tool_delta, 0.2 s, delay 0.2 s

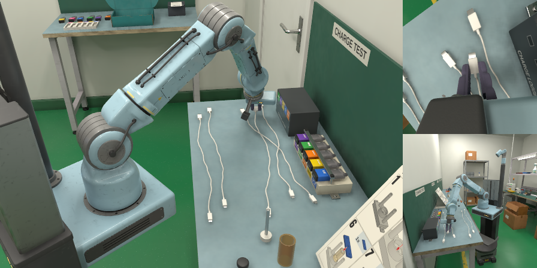R 175 686 1247, 11 86 49, 98 -1 -21, 15. Base. Camera 1525, -2 54 84, 100 3 0

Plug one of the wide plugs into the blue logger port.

R505506469483500529485 B500500500
